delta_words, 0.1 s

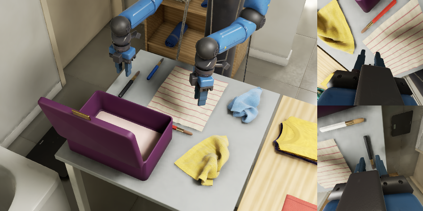R -146 1121 1217, -1 100 -1, -88 0 48, 32. L 150 1091 1029, -4 99 -12, -23 10 97, 30. Base. Camera 1225, 0 74 67, 100 0 0

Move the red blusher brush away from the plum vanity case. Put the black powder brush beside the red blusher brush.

R right 4 down 5 away 7 ccw 1 L left 17 down 9 near 2 tipnear 1 cw 8 B500500500
